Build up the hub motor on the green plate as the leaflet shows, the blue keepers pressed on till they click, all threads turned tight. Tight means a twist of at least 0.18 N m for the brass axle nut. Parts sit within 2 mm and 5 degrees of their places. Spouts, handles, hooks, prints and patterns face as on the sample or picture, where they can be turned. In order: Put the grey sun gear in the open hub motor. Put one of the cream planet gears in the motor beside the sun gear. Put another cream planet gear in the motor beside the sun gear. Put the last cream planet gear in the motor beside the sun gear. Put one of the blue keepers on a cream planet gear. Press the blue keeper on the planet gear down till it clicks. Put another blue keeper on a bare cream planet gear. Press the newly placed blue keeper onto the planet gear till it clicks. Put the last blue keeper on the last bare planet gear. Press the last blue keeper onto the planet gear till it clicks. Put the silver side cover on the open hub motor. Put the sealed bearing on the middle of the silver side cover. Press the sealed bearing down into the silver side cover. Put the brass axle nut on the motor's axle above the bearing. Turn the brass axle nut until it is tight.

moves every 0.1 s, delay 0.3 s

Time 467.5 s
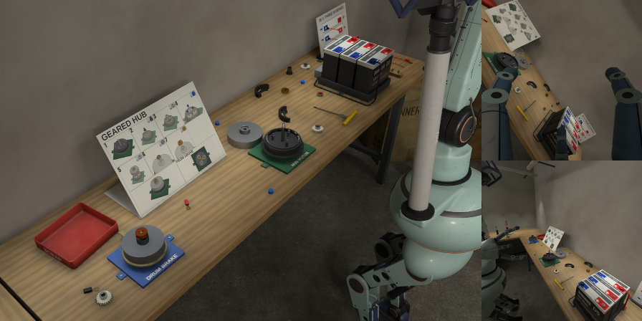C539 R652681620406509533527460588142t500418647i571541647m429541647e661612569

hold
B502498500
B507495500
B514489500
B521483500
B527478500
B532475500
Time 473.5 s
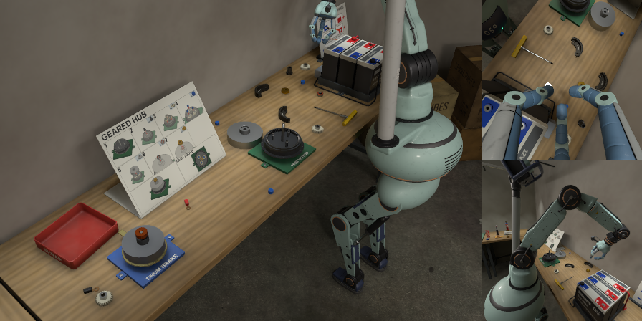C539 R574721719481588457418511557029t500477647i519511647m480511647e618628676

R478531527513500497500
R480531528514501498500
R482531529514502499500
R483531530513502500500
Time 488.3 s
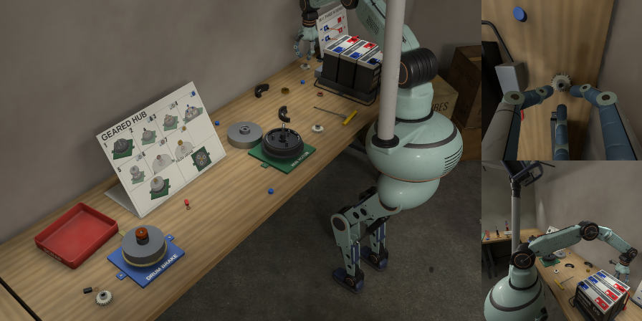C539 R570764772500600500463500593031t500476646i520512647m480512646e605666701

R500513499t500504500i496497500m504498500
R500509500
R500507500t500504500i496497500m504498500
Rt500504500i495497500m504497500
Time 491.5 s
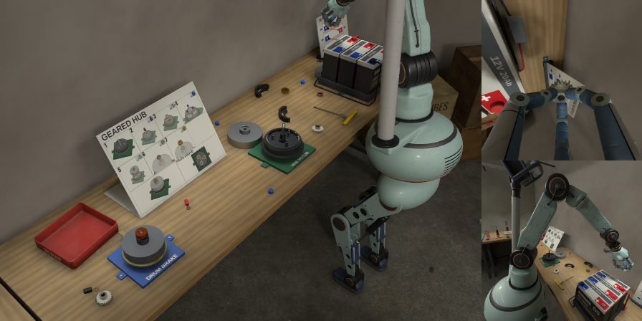C539 R593718765482580557476440576015t500484645i513507645m487508645e626618663

hold
hold
hold
B499502500
B498505500
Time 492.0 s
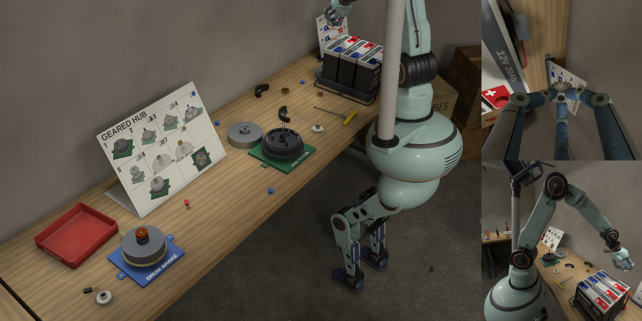C539 R595717765483580557476440577015t500484645i513507645m487508645e627617662

B498507500
R499500499 B497509501
B496512501
Rt500512494i486492492m515490491 B495514500
B494516500
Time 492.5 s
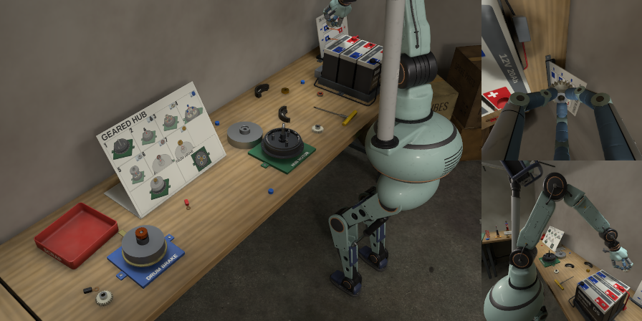C539 R595717764483580557476440577015t500484645i513507645m487508645e626617660

B494518501
B493520501
B493522501
B492524501
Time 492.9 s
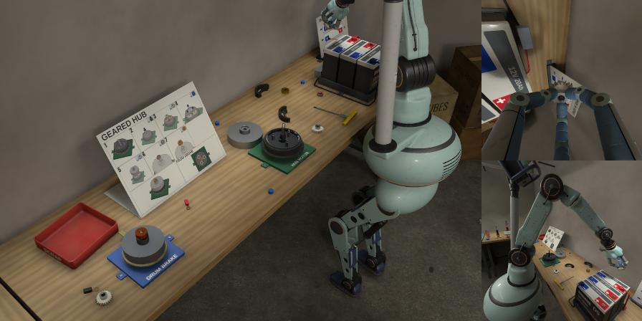C539 R591718758483580557476440577015t500484645i513507645m487508645e623617655

B491526501
B490528501
B490529501
B490531501
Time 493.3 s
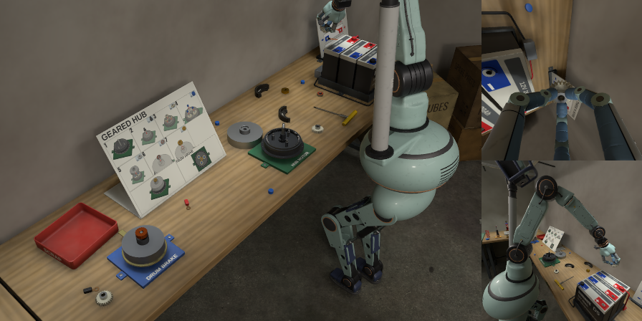C539 R586718750483580557476440576015t500484645i513507645m487508645e618617646

B489532501
B488534502
B488535502
B488535501
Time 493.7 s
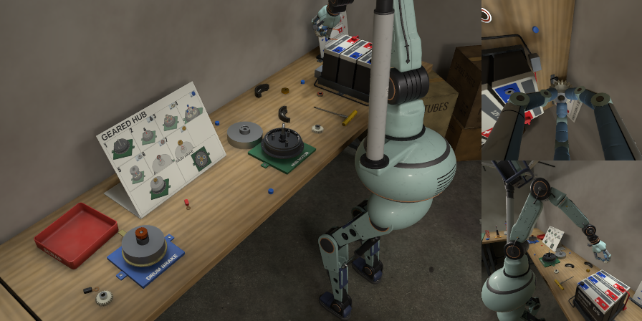C539 R579717737483580557476440576015t500484645i513507645m487508645e611617634

B488536501
B487538502
B487539502
B487539501
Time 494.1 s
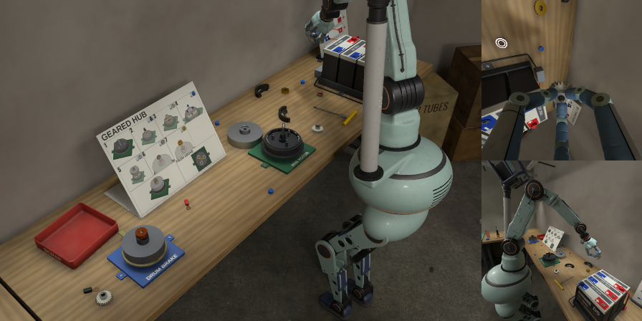C539 R570717722483580557475440576015t500484645i513507645m487508645e603617620

B487539501
B486539502
B486540502
B486540502
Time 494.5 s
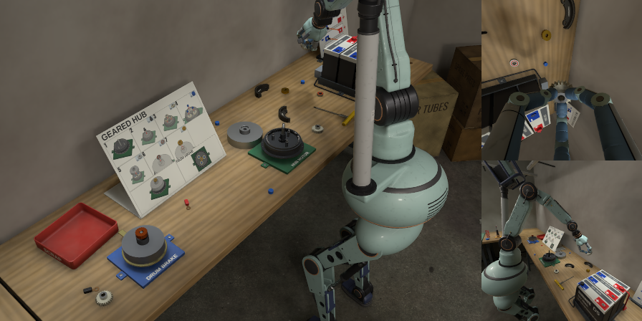C539 R561717706482580557475440576015t500484645i513507645m487508645e594617604

B487540502
B487539501
B487539501
B487538502
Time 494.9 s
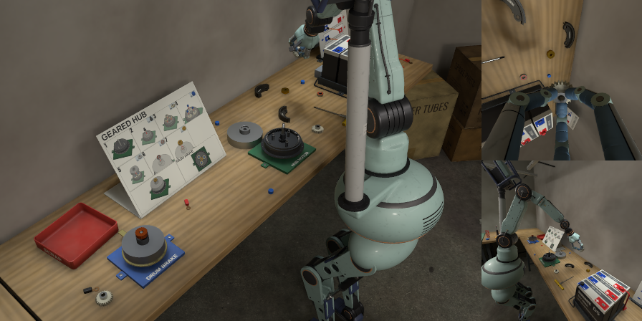C539 R552717690482580557475440576015t500484645i513507645m487508645e586617587

B487538502
B487537501
Ri487492493m514489491 B488536501
B488535502
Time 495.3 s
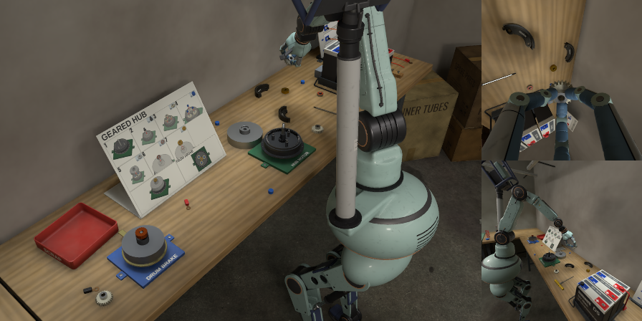C539 R542717673482580557474440576015t500484645i513507645m487508645e577617571

B488534502
B489533501
B489531501
B490530501
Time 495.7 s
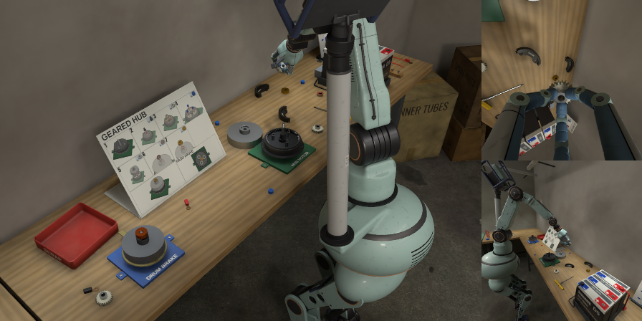C539 R534717658481580557474440576015t500484645i513507645m486507645e569617556

B491528501
B491526501
B491525501
B492523501
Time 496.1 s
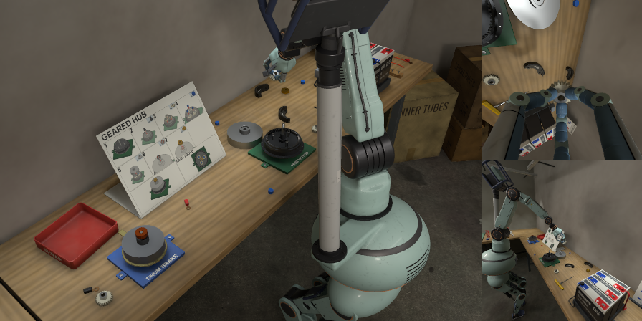C539 R527717645481580557474440576015t500484645i513507645m486507645e562617543

B493521501
B494519501
B494517501
B495514500
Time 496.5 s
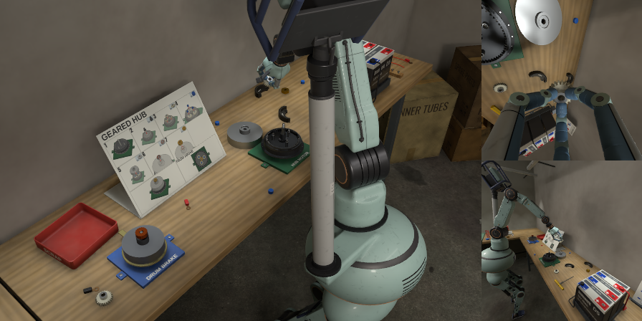C539 R521717634481580557473440576015t500484645i513507645m486507645e557617533

B496512500
B497510500
Rm515491491 B497508501
B498505501
